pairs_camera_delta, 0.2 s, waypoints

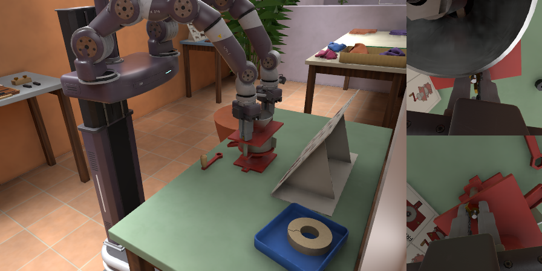R 149 0 1048, 5 90 44, -54 -35 76, 15. L 253 -72 1181, 4 89 45, -54 -36 76, 15. Base. Camera 622, -4 -89 -44

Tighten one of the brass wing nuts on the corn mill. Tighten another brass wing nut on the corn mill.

R: position x=-1 y=-1 z=+0 rotation rx=+0.5 ry=+1.3 rz=+0.8 grip=-15 | L: position x=+0 y=+0 z=+0 rotation rx=+0.1 ry=+1.2 rz=+0.8 grip=-14 | base forward=+0 left=+0 turn_left=+0.0
